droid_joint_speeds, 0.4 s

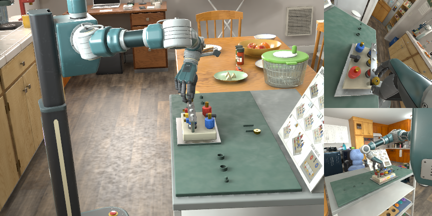R joints 102 43 -117 106 102 -106 -167, 426 -223 920, 0 0 -100, -69 -72 0, 31, tips 15 24 124, 23 70 125, 6 70 125, -10 40 66, -22 39 59. Torso joints 679. Base. Camera -216 -1800 1548, 29 88 -36, 94 -33 -5

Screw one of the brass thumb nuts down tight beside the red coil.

[-0.01, 0.00, 0.00, 0.00, -0.01, 0.01, 0.00, 0.78, 0.000, 0.010, 0.002, 0.000, -0.014, 0.001, -0.001, -0.017, 0.002, 0.000, 0.000, 0.000, 0.000, 0.000, 0.000, 0.000, 0.000, 0.000, 0.000]
